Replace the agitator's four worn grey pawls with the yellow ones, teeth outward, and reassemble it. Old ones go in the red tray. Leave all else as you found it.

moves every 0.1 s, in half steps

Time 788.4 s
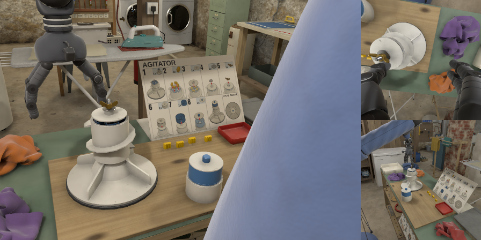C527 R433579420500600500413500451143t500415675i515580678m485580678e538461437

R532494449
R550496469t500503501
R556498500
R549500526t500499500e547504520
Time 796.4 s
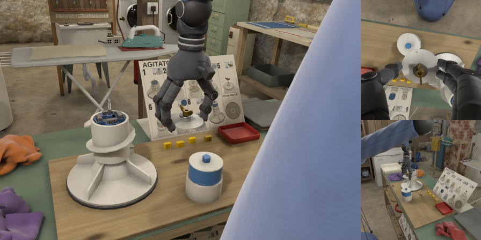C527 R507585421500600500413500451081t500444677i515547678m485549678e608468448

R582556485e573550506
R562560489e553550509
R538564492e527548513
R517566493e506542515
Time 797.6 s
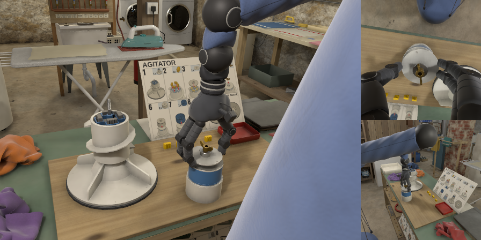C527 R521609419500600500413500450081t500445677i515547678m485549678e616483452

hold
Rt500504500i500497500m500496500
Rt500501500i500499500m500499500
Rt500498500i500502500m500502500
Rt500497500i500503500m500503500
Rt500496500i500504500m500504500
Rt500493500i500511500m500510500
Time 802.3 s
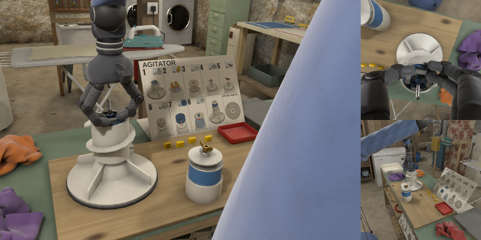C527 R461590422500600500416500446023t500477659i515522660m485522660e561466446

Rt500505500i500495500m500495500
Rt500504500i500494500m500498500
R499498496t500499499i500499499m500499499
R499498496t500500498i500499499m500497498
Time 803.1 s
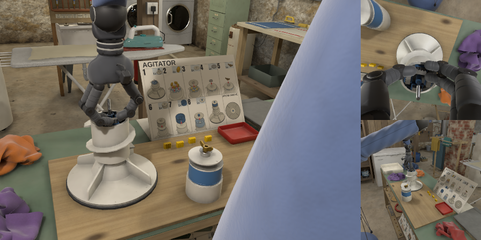C527 R461590422500600500416500446016t500479659i515516659m485520661e561466447

R501448497
R502422499i500499500m500495498
R508412503e524456480
R528422521
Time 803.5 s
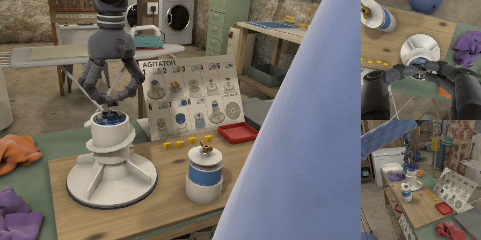C527 R462573423499600500416500446016t500479659i515516659m485520661e566459443

R555448543
R581480565e588504511
R598500580e600514514
R603516582e600526514
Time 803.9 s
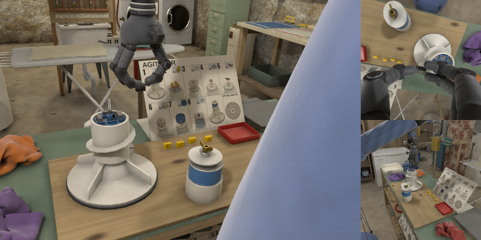C527 R480570439499600499416499446016t500479659i515515659m485520661e585458445

R602526580501500497500e598534513
R598538575e589540512
R596548576e587546513
R594554575e584548510
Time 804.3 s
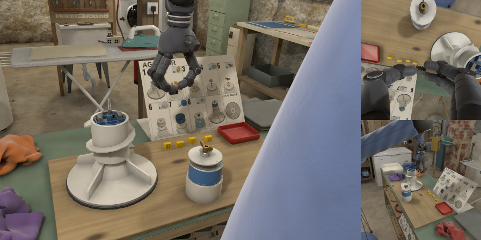C527 R499578454499600499416499446016t500479659i515515659m485520661e606466447

R596554574e580550507
R596554576e579550503
R596554576e575550500
R593552573e570550498
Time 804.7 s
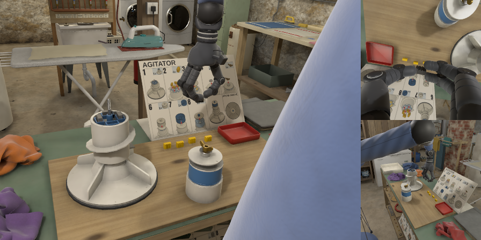C527 R520590471499600499416499446016t500479659i515515659m485520661e623476447

R594552575e565548496
R596552574504498499500e560546494
R596552576e555544493
R593550573
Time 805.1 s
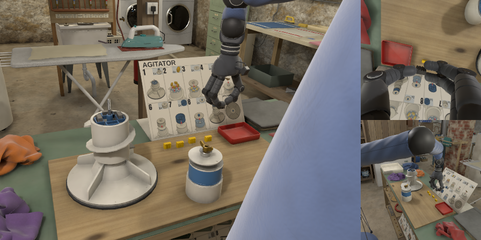C527 R543604490499600499416499445016t500479659i515515659m485520661e637486446

R591552574e551564497
R591552574
R591556572
R572564558
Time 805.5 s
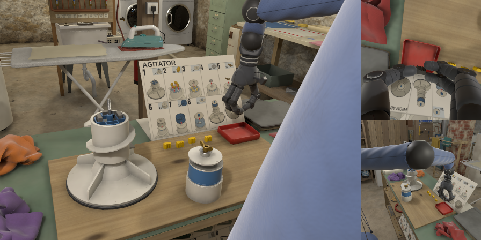C527 R563617506499600499416499445016t500479659i515515659m485520661e647497445

R550570539
R525566520
R509552507e495534509
R500528500502500499500e498528505
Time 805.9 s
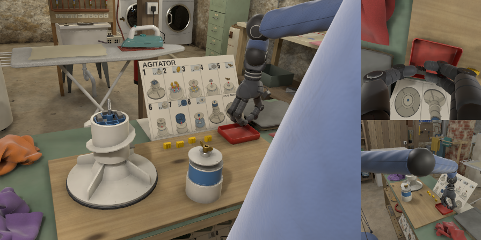C527 R568630510500600500416500445016t500479659i515515659m485520661e648504446

Re499516503
hold
hold
hold
hold
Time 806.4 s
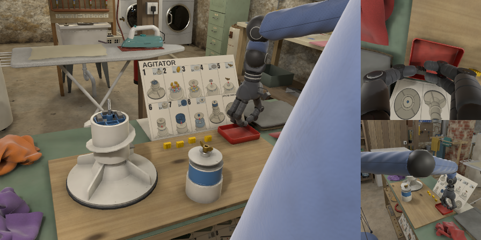C527 R568631510500600500416500445016t500479659i515515659m485520661e648506446

hold
R497496497
hold
hold
hold
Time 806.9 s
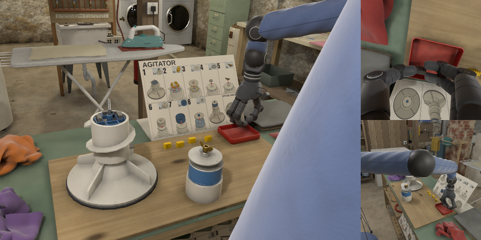C527 R567631510500600500416500445016t500479659i515515659m485520661e648506446

R496508495e494520507
R493520492e495534509
R493526492
R493522492t500502499m500496498
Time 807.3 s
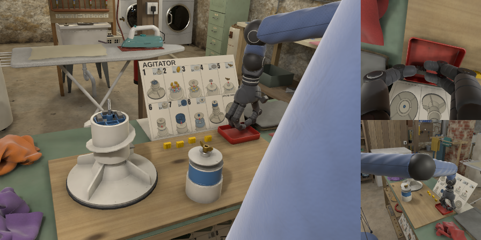C527 R566635509500600500416500445016t500479659i515515659m485520661e647510447

R493510494t500501500m500499500
Rt500499500i500501500m500501500
Rt500498500i500503500m500502500
R501500497t500496500i500504500m500504500
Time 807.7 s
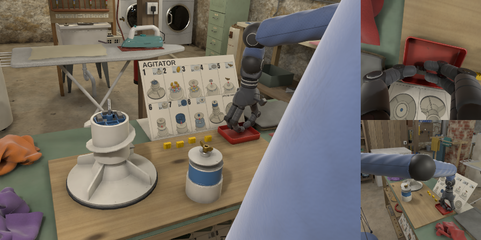C527 R565636509500600500416500445016t500479659i515516659m485520661e647511447

Rt500495500i500504500m500504500
Rt500495501i500503500
Rt500496501
Rt500496501
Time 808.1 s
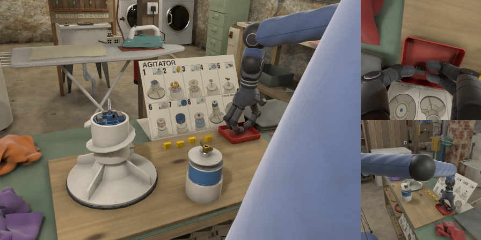C527 R565636509500600500416500445024t500475658i515520659m485524661e647511447

hold
R501494497t500497502
R501478497
R498460494
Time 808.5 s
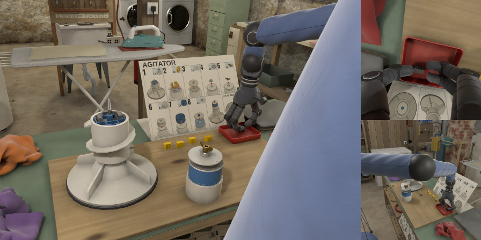C527 R566634509500600500416500445028t500472660i515520659m485524661e647510447

R482450488t500502500i500502501
R465452477t500503499
R436468463i500503501e465482514
R416488449m500499499e448482520
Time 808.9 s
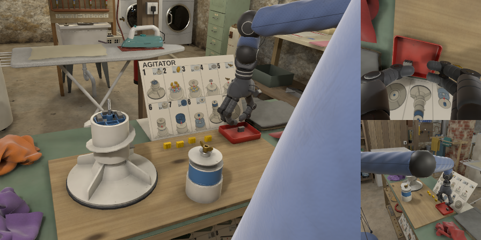C527 R556627503500600500416500445026t500474659i515522660m485524661e645507447

R402496442
R402496442
R420506450
R440520461e457504517
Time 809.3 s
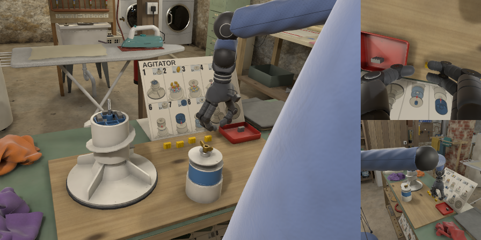C527 R537628492501600500416501445026t500475659i515523660m485523660e633505452

R468528478e470508512
R487532488
R496520495
hold
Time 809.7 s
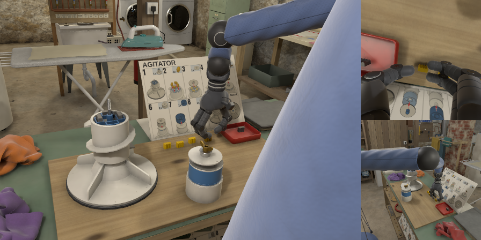C527 R534634491500600500416500445026t500475659i515523660m485523660e628507454

hold
hold
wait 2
R501496497
R503496497
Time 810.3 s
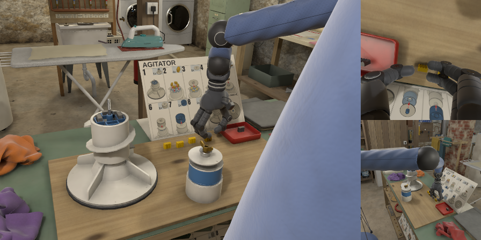C527 R534634490500600500416500445026t500475659i515523660m485523660e628507454

hold
hold
hold
R494506496500502500500
R489514494
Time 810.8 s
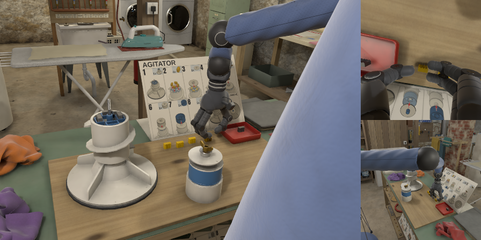C527 R534634490500600500416500445026t500475659i515523660m485523660e628507454

R491518493
R494514496t500504500i500496500m500496500
R499506498t500505500i500495500m500495500
Rt500505500i500495500m500495500
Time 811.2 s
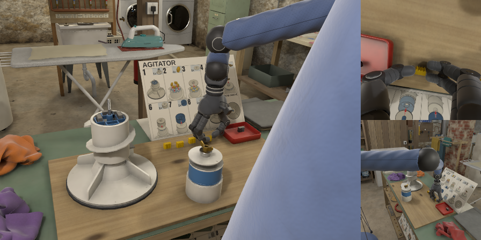C527 R533638490500600500416500446021t500477659i515521660m485521660e627509455

Rt500504500i500495500m500495500
Rt500499499i500500499m500499499
Rt500501498i500499499m500498498
hold
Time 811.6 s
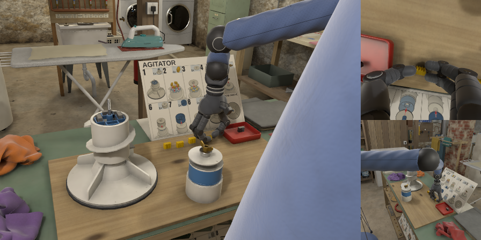C527 R533638490500600500416500446018t500478659i515518659m485519660e627509455

Rt500503498i500498499m500497499
R499492498t500503499i500498500
R499472496
R495448493
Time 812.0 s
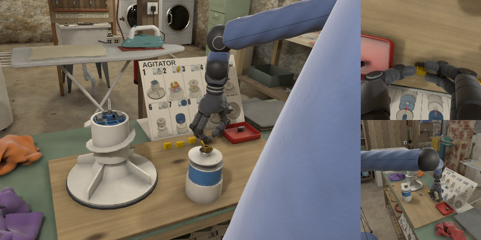C527 R533636490500600500416500446017t500479658i515516659m485520660e627508455

R485422482m500496499e502468495
R468408467e486456497
R445402448
R428406432
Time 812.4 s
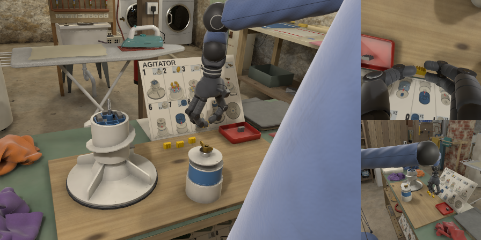C527 R526618484499600500416500446016t500479658i515516659m485520661e626500454

R421410426
R421410424e441452504
R421412424e441450502
R420410422t500503499i500499500m500495498e440450500
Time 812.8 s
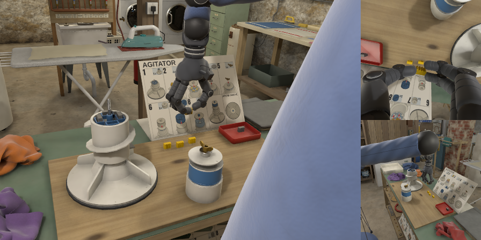C527 R510599468500600501416500446016t500479658i515516659m485520661e615489454

R421410424e435452498
R420408422e431450495
R417412421e428448492
R419418420e427444488
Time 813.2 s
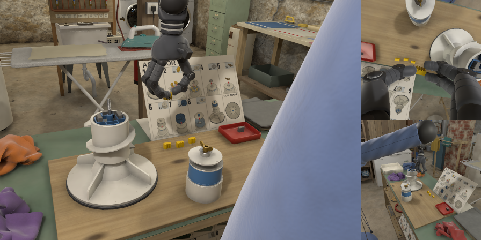C527 R493581452500600501416500446016t500479659i515515659m485520661e600477453

R413430414498500501500e413414470
R407448412e404382447
R404466409e400402447
R407484410e401452468
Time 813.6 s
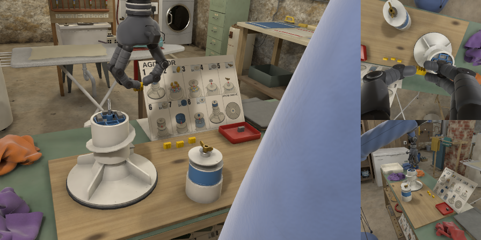C527 R473569434500600501416501446016t500479659i515515659m485520661e579456443

R426514426e419498491
R448536450e439520503
R471554470e462534513
R488560485e478540520
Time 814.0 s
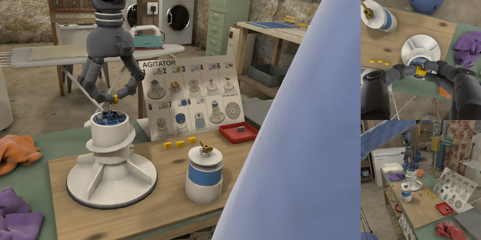C527 R461576422501600500416501446016t500479659i515515659m485520661e564457442

R498556494e488538520
R500548496
R500526496
hold
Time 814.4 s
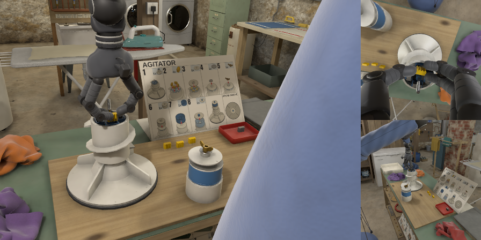C527 R461587422500600500416500446016t500479659i515515659m485520661e561463445

hold
hold
R499498498
R499500498500496500500
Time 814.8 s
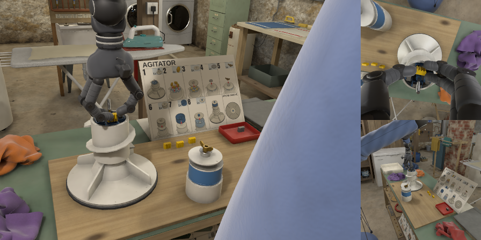C527 R461587422500600500416500446016t500479659i515515659m485520661e561463445

R499504498500492500500
R499506498
R499508498
R501510497500498500500
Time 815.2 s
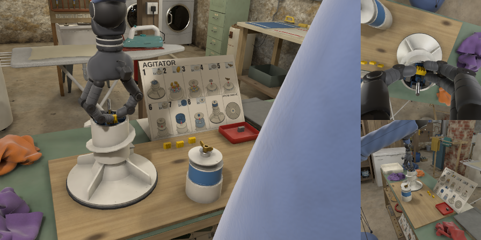C527 R461588422500600500418500443016t500479659i515515659m485520661e561464445

R501510497
R501506497
hold
hold
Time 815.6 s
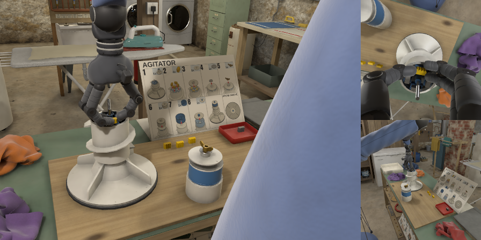C527 R461590422500600500418500442016t500479659i515515659m485520661e561465446

hold
Rt500501500m500498499
Rt500499500m500501500
Rt500498500i500502500m500502500
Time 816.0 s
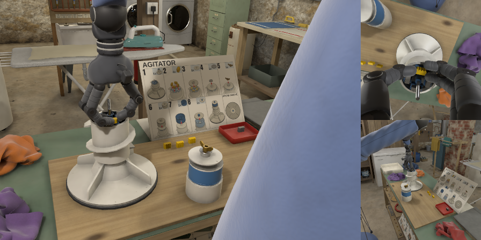C527 R461590422500600500418500442016t500479659i515515659m485520661e561465446

Rt500496500i500504500m500504500
Rt500496500i500505500m500505500
Ri500506500m500503500
Ri500505501m500501500
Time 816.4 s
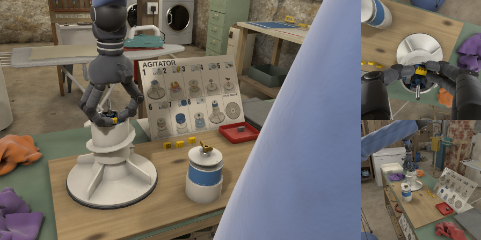C527 R461590422500600500418500442024t500475659i515520659m485524661e561465446

hold
hold
Ri500501500m500499499
R501484497502496499500i500501500
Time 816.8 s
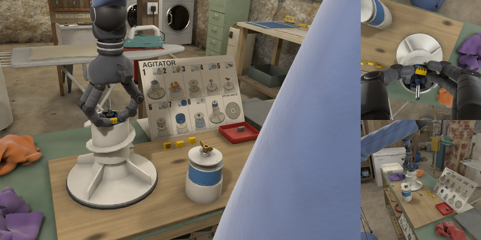C527 R461590422500600500418500442026t500474659i515523660m485524660e561465446

R502470499502490499500t500501500
R504472500500474500500e512482493
R510486505500456500500e515484494
R514494509500440500500e516488496
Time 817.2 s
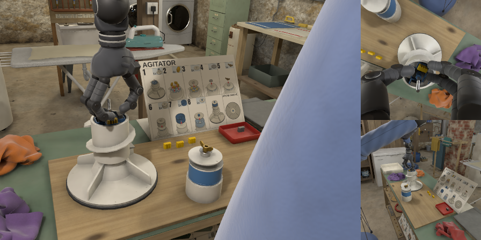C527 R463586423500600500435500424026t500475659i515523660m485524660e563461444

R513496512502430499500e514490497
R512496515502430499500e511490496
R508496514500432500500e509490496
R505498513500436500500e506492498
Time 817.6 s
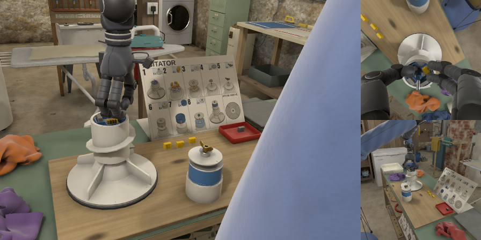C527 R465586427500600499482499402026t500475659i515523660m485524660e566458443

R505498513502440499500e503492497
R502498516502432499500e502490495
R499496520502422499500e500490494
R497496519502428499500e502510506
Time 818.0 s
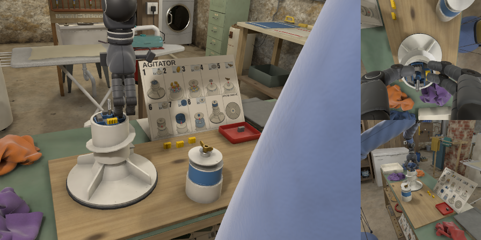C527 R465586431500600500527500404026t500475659i515523660m485524660e566455441

R496498517500440500500e506524515
R497498510500464500500e503518512
R499498503502486499500
hold
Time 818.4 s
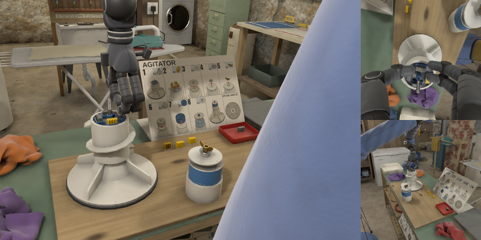C527 R465586434500600500554500416026t500475659i515523660m485524660e566457443

hold
hold
hold
R500508496
